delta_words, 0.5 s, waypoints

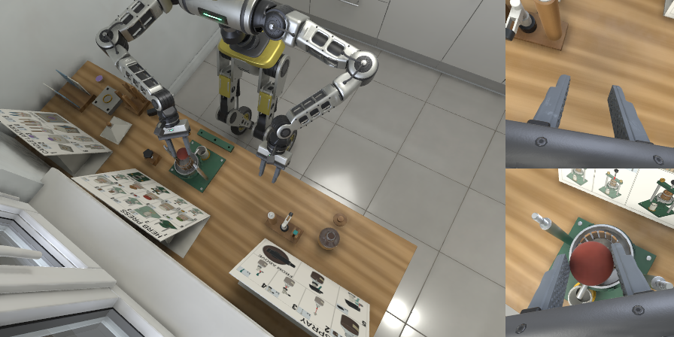R -401 958 441, 6 82 -57, -99 0 -11, 48. L -76 986 341, -30 82 -49, -86 0 52, 44. Base. Camera 1128, -12 93 35, 99 13 0

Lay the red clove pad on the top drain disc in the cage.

R left 7 down 3 near 13 tipaway 0 close 3 L right 113 down 30 near 55 ccw 12 close 1 B500500500
